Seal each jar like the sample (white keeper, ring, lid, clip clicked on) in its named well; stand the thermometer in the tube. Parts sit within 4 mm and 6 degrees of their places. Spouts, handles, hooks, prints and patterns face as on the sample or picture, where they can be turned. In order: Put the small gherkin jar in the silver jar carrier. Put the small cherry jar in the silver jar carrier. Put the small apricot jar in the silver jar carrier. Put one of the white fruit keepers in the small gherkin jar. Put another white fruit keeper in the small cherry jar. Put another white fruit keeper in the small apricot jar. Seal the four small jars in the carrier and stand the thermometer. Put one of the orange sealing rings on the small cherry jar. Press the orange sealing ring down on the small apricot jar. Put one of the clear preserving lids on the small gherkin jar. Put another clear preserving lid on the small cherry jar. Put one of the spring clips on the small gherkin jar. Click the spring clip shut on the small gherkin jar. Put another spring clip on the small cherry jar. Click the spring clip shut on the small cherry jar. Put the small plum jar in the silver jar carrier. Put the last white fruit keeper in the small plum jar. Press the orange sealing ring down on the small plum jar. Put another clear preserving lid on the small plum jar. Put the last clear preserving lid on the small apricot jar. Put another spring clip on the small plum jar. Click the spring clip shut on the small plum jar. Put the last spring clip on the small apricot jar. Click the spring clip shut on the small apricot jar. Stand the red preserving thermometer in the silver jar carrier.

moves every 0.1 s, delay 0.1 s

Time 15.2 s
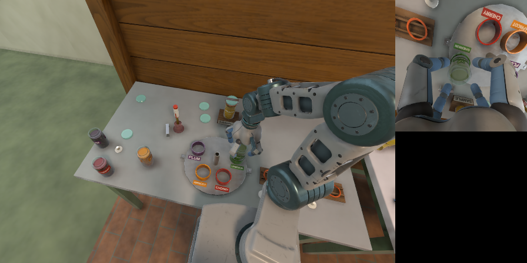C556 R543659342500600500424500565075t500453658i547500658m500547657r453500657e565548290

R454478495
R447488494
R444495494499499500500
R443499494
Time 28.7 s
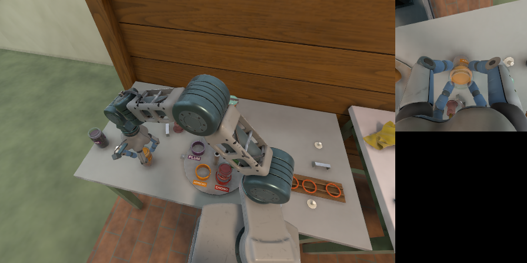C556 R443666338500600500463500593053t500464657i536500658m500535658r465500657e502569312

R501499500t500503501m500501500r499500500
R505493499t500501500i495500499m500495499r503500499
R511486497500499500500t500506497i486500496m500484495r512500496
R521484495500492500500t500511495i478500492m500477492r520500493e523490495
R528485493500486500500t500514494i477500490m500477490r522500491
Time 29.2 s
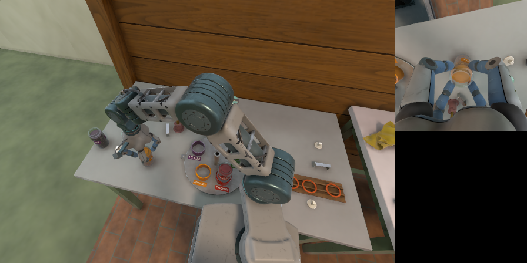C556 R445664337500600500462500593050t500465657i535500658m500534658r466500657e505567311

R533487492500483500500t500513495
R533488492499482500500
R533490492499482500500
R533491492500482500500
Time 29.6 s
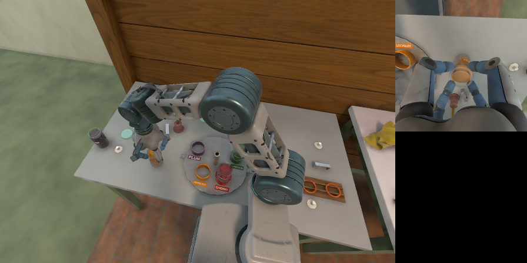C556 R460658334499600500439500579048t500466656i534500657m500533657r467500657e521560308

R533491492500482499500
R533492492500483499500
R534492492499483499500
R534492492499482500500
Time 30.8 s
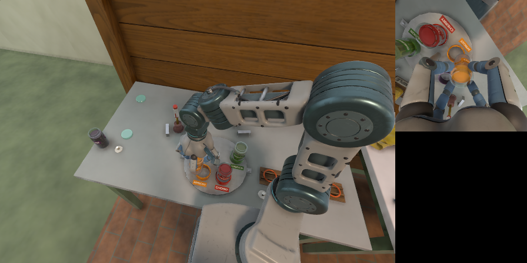C556 R502652324500600500401500513048t500466656i534500657m500533657r467500657e557549294

R509508498500495500500i478498491r521498491
R503502499i478498491r521498491
Ri478498491r521498491
R500499500500500499500i478498491r521498491
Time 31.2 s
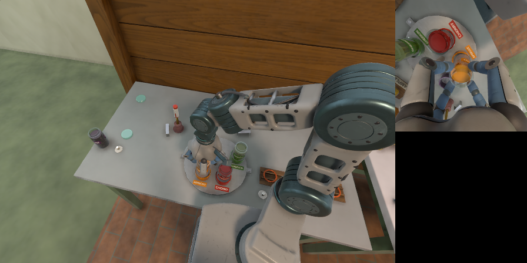C556 R506655323499600500400499506048t500466656i534500657m500533657r467500657e558549293

R500499500i478498491r521498491
Ri478498491r521498491
Ri478498491r521498491
R500499500501500499500i478498491r521498491
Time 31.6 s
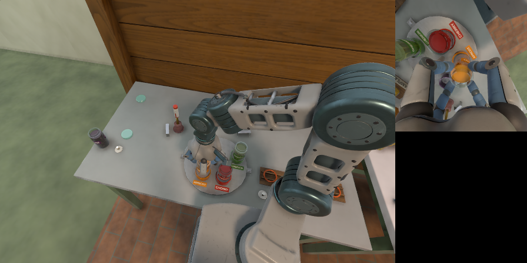C556 R506655323500600500400500506048t500466656i534500657m500533657r467500657e557549294

R499499500502499498500t500511496i478498491r521498491
R499499500503499498500i478498491r521498491
R499500500503499498500i478498490r521498491
R500502499i478497490r521497491
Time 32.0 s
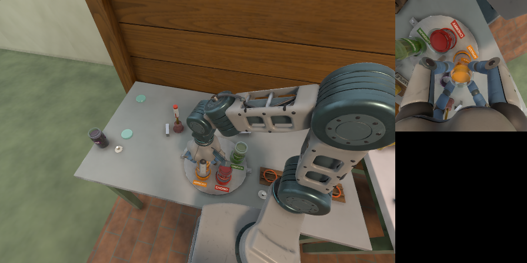C556 R506655323503600504400503505048t500466656i534500657m500533657r467500657e556549293

R500504500i478497491r521497491
R500506500i478497491r521497491
R500507500i478497491r521497491
R500511499i478497491m500477490r521497491
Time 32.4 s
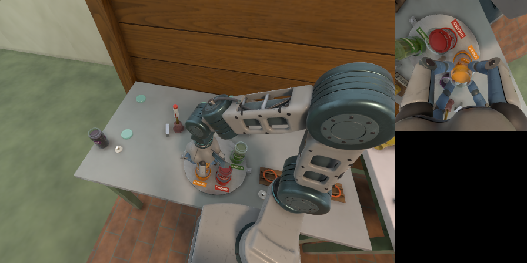C556 R505658323503600504400503505048t500466656i534500657m500533657r467500657e554549294

R501514499i478497491r521497491
R500512500i478497491r521497491
R500508500i478497491r521497491
R500504500i478497491r521497491
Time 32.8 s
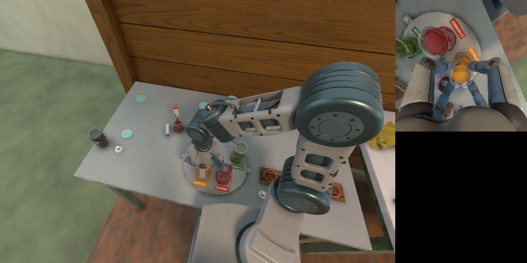C556 R506663323504600504400503505048t500466656i534500657m500533657r467500656e551550296

Ri478497491r521497491
Ri478496490r521497491
Ri478496490r521496491
R501502500t500508498i483497494m500483494r516497494
Rt500503499i494499498m500494498r505499498
Rt500499500i501500500m500501500r499500500
Rt500497500i503500500m500503500r497500500
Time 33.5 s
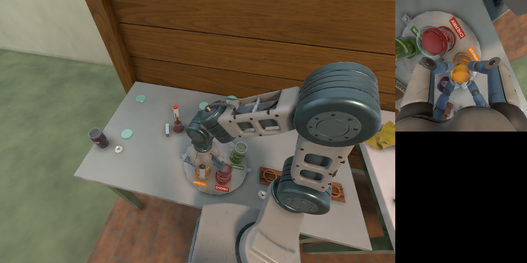C556 R505663323503600504400503505050t500465657i535500657m500534657r466500656e551550296

Rt500495500i505500500m500505500r495500500
R501501500500500499500t500491500i508500500m500510500r491500500
Rt500493501r492500501
Rt500496501m500505500
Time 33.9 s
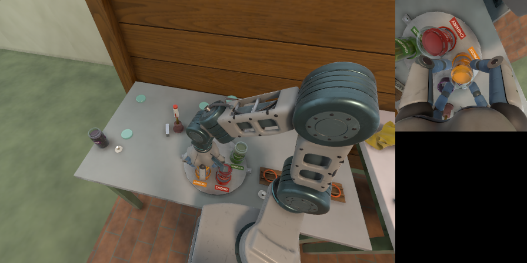C556 R506664323504600504400504505067t500457657i542500657m500543657r459500657e551550296

hold
hold
R500499500
hold
hold
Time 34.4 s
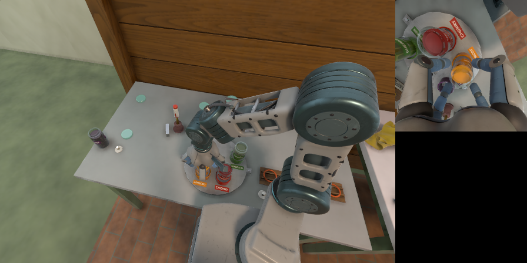C556 R506664323504600504400504505069t500456658i544500657m500544657r456500657e551550296

hold
R500488500t500512500i489500500m500488500r512500500
R503475499500501500500
R511464496500505501500t500513500i488500500m500488500r512500500
R522460494500509501500t500511500i488500500m500488500r511500500
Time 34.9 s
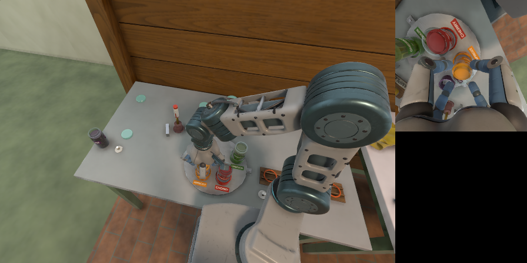C556 R507657323504600504400504506049t500466658i535500657m500535658r466500658e558549292

R536470490499511500500t500505500i494500500m500495500r505500500
R547485486499512500500t500504500i495500500m500495500r505500500
R553500485499512500500t500503499i498500499m500497499r503500499
R554509484499511500500t500508497i490500496m500489496r511500496e535500468
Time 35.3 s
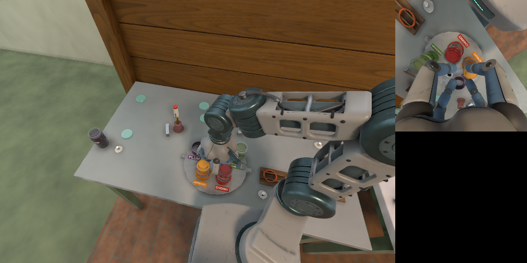C556 R523646319503600503403502522034t500474658i527500657m500527658r474500658e577548281

R553513485499511500500t500503499i497500499m500496499r504500499e527500465
R553514484499512500500t500505498i492500497m500492497r509500497e521499462
R553514485500512501500t500496502i503500502m500504502r496500502e516499461
R553514485500511501500e510499461
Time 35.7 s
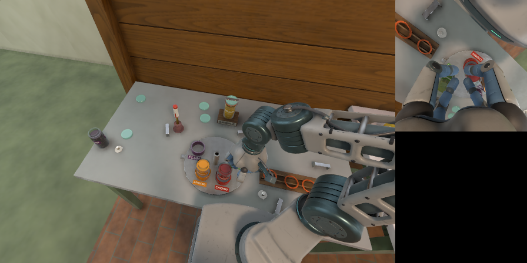C556 R545652312503600502408502538020t500480656i520500655m500519655r481500655e587547266

R553514484500511500500e504500463
R553514484499512500500e499501467
R553514485499512500500e495501472
R553514485500512500500e494501478
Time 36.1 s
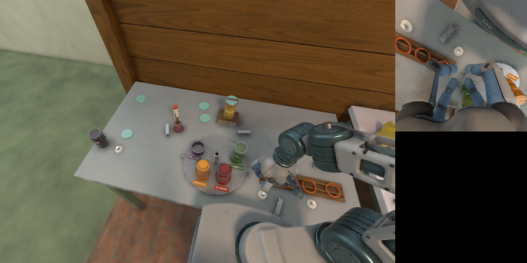C556 R568658306502600501415501553030t500476658i524500657m500524657r476500657e587548252

R553514485500511500500e494502484
R553514485500511500500e496504491
R553514485500512500500e502504497
R553515484500512500500e508504502
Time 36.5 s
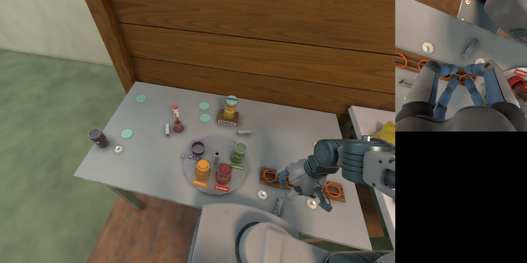C556 R590664300501600500425500566030t500476658i524500657m500524657r476500657e586549248

R551518485500511500500
R547521486500511500500
R534522491500509500500
R521521494500506500500
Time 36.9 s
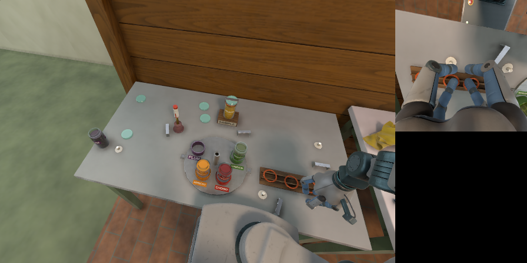C556 R611672294499600500437500578030t500476658i524500657m500524657r476500657e593552252

R509513497
hold
R499500501500500499500
R499499501
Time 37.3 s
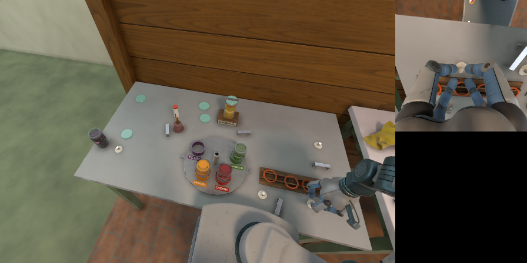C556 R615677292499600500440499580030t500476658i524500657m500524657r476500657e595553255

R500500501t500506500i496500501m500495500r505500500
R500505501
R499511501t500506500i495500500m500495500r505500500
R499514501t500506500i494500500m500495500r505500500
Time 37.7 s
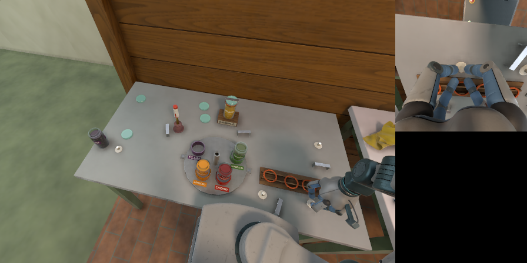C556 R615678293500600500440500580023t500480658i522500658m500521657r479500657e596554256

R500513501t500506500i494500500m500495500r505500500
R500508500t500506500i495500500m500495500r505500500
R500503500t500506500i494500500m500495500r505500500
Rt500500499i494500500m500495500r505500500
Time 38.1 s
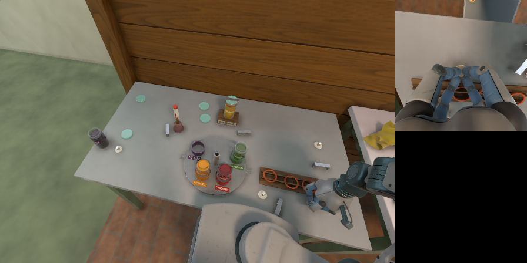C556 R614683293500600500440500580009t500487658i515500658m500515658r485500658e598556260

Rt500499499i497500500m500500499r505500500
Rt500506497i494500496m500494496r505500497
R500499500t500510496i488500493m500488494r511500494
R498491502t500513494i484500490m500484491r515500490
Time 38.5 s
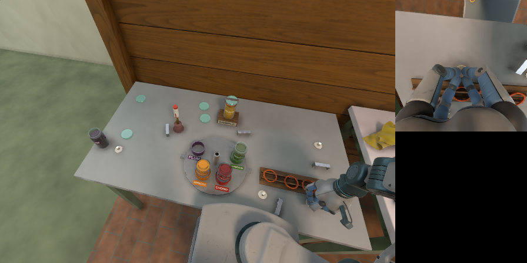C556 R614683293500600500440500580007t500489657i513500658m500514657r487500658e598556260

R494482505t500509495i487500492m500487493r513500492
R483476512t500505498i492500496m500492496r507500496
R473474519500501500500i493500496r506500497
R466475525
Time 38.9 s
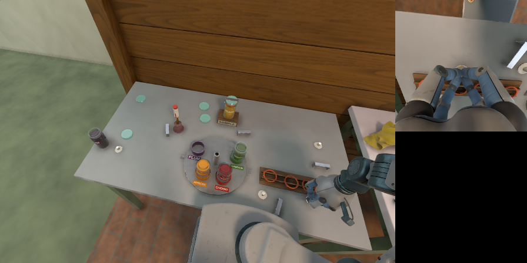C556 R609675297500600500440500580005t500489657i513500657m500514657r488500657e592552255

R462478527499502500500
R461480528e489499504
R460481529500501501500e490501506
R460482528500501501500
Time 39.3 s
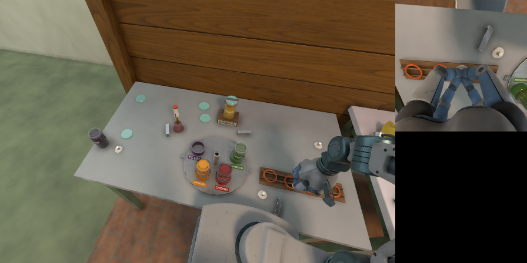C556 R594665308501600500442501581006t500489658i513500657m500514657r488500657e587550256

R461482529500501500500
R461482530500502500500t500507497i494500497r506500497
R460481529
R460482528500501501500
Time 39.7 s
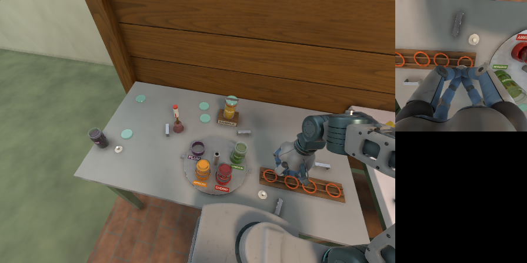C556 R577657320501600500444501583005t500489658i513500657m500514657r488500657e584551263

R460482529500501501500
R460483529
R461484529500501500500
R461489529500502500500
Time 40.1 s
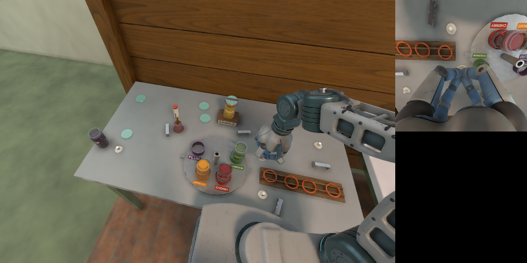C556 R559650332500600500445501583005t500489658i513500657m500514657r488500657e580552274

R463496527
R473506520e486511521
R485513511t500507496i494501498e490509514
R494511504501501501500i495501498
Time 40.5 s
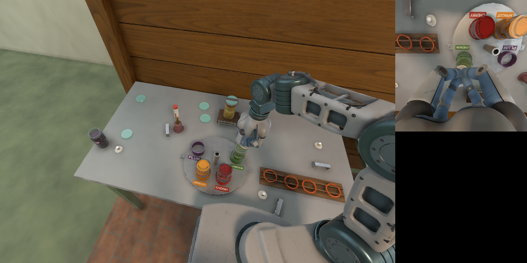C556 R546649342501600499446501584005t500489658i513500657m500514657r488500657e575555284

Ri494501497
Ri494501497
Ri494501497
Ri495501497
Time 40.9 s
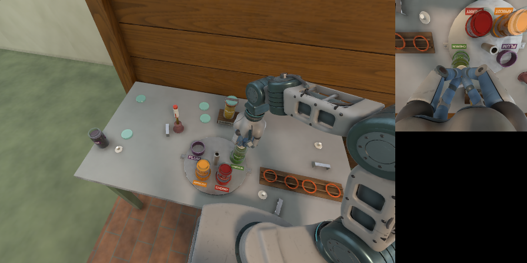C556 R545652343500600500447500585005t500490658i513500657m500514657r488500657e574556284

Ri495501497
R501502499i494501497
R501505499i494501497
R501508499i494501497m501492496
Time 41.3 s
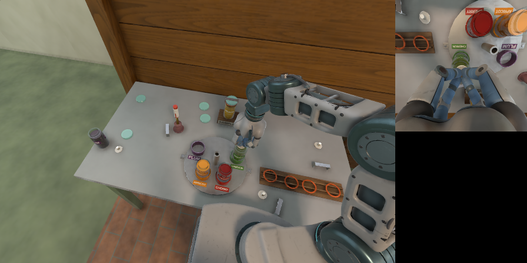C556 R545652342500600500447500585005t500490657i513500657m500514657r488500657e574556284

R501509500i494501497m501492496
R500510500i494501497m501492496
R500510500i494501497m501492496
R500507500i495501497m501492496
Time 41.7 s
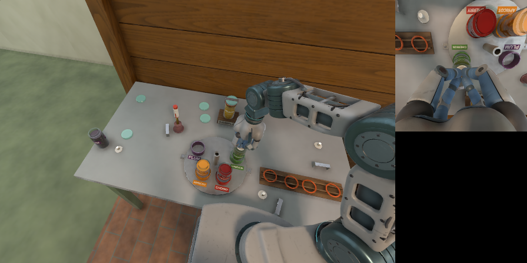C556 R545656342500600500447500585005t500490657i513500657m500514657r488500657e573557286

R500503500i495501497m501492496
Ri495501498m501492496
Ri495501498m501492496
Ri493500497m501493497
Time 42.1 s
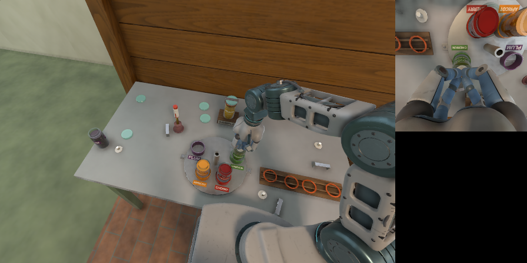C556 R545658342500600500447500585005t500490657i513500657m500514657r488500657e573557286

Rt500503498i496500498m500496498r503500498
R500499500t500499500i501500500m500499500r501500500
R500498500t500498500i503500500m500502500r498500500
R500496500t500492500i507500500m500507500r493500500
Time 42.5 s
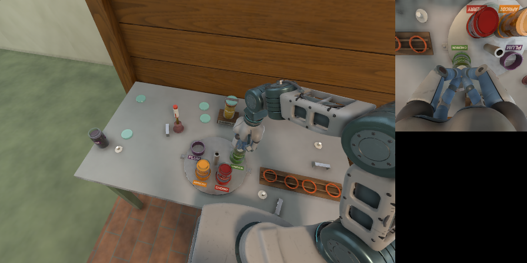C556 R545657342500600500447500585006t500489657i513500657m500513657r488500657e573557286

R497492500t500487500i511500500m500511500r489500500
R492485501r490500500
R480485502
R464491503
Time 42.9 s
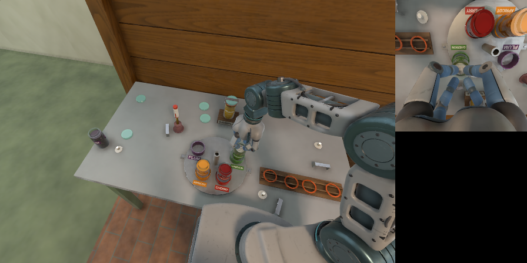C556 R543653343500600500447500585028t500476658i523500657m500523657r477500657e573556286

R452499504
R447504505500501500500
R447507505e472514520
R448509505500501500500e470516520
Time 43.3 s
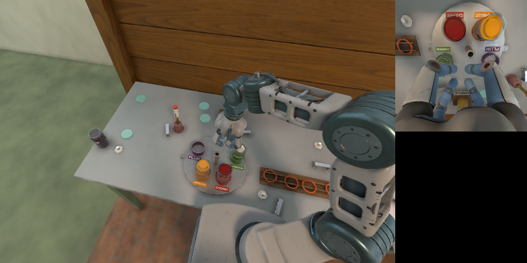C556 R523652344500600500448500585030t500475658i524500657m500524657r476500657e562560293

R447510504e469515520
R447510505500501500500e468515520
R447509505e467518519
R448509505501501501500
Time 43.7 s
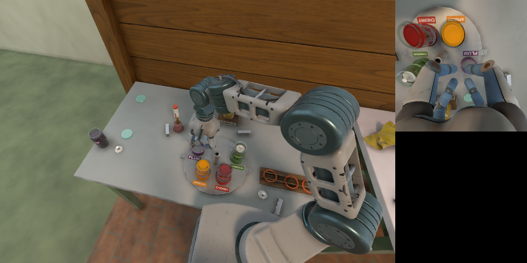C556 R500657346501600499449501586030t500475658i524500657m500524657r476500657e548567302

R448509504501501501500
R447509505
R447509505500501501500
R447510505
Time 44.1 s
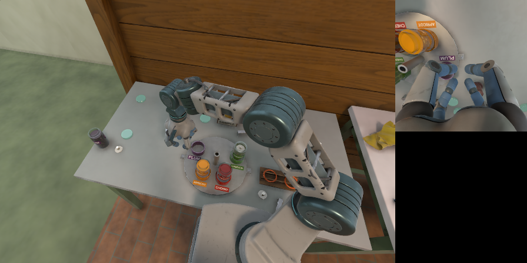C556 R478660348501600499450501587030t500475658i524500657m500524657r476500657e532575310

R448509504501501501500
R447509504501501500500
R448509504e457525513
R447510505501501501500
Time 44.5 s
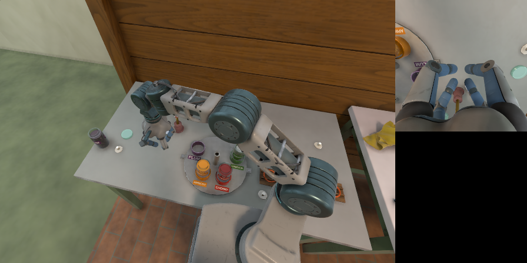C556 R455664350501600499451501587030t500475658i524500657m500525657r476500657e514584317

R448509505
R447509504500501501500
R447509505
R447510505501501500500
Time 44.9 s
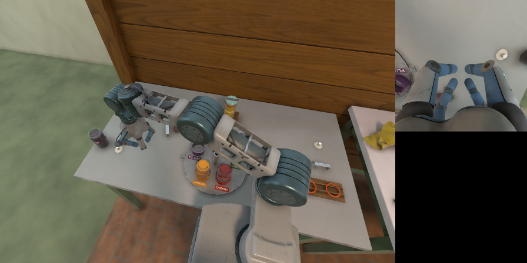C556 R433668351501600499453501588030t500475658i524500657m500525657r476500657e494593321

R448510504
R449512504501501501500
R457514504
R469515503
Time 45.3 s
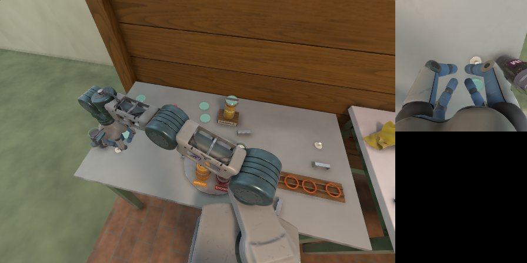C556 R412673353501600499454501589030t500475658i524500657m500525657r476500657e473603320

R482511501
R493505501
hold
hold
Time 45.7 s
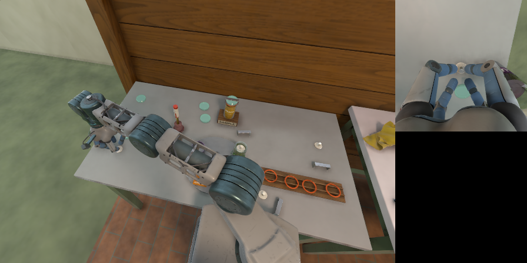C556 R405677354500600500454500589030t500475658i524500657m500525657r476500657e468607319

hold
R500506501t500505500i496500500m500496500r504500500
R501511502
R501514501t500505500i496500500m500496500r504500500e501510501
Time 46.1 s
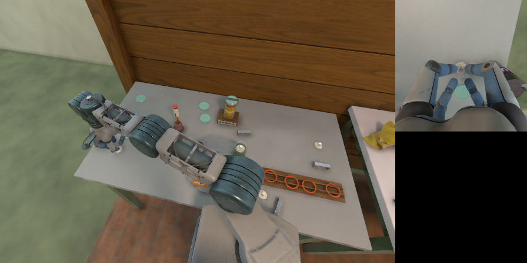C556 R405678354500600500454500589029t500476658i524500657m500524657r476500657e468607319

R500512500t500505500i496500500m500496500r504500500
R500508500t500505500i496500500m500496500r504500500
Rt500505500i496500500m500496500r504500500
Rt500505499i496500500m500496500r504500500
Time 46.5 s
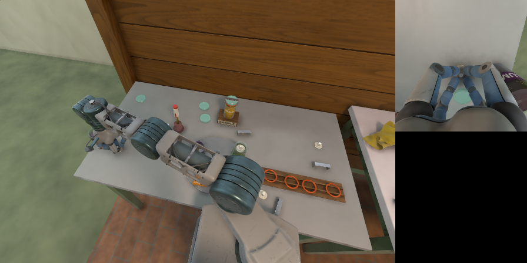C556 R405683354500600500454500589015t500484658i518500657m500518657r482500657e468611319

Rt500505499i496500500m500496500r504500500
Rt500505500i496500500m500496500r504500500
R501498500t500499500i496500500m500501500r504500500
R506491498i495500500m500501500r505500500
